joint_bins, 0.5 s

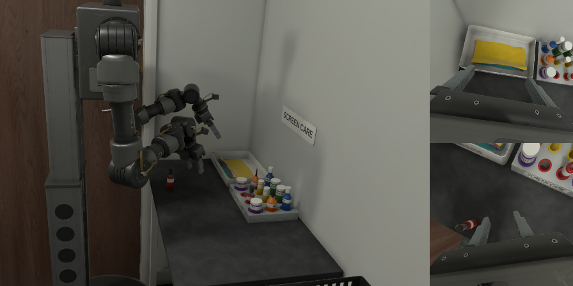R joints 2 4 -50 110 -3 -84 13, 358 30 139, 31 27 -91, 66 -76 0, 51. L joints -2 -8 17 121 -30 -83 11, 484 278 206, 57 0 -82, 0 -100 0, 110. Torso joints 917. Base. Camera 99 -1439 797, 21 92 -34, 98 -19 7

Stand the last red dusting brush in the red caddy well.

139 130 73 126 129 131 145 117 128 128 128 128 128 128 128 255 128 128 128 128
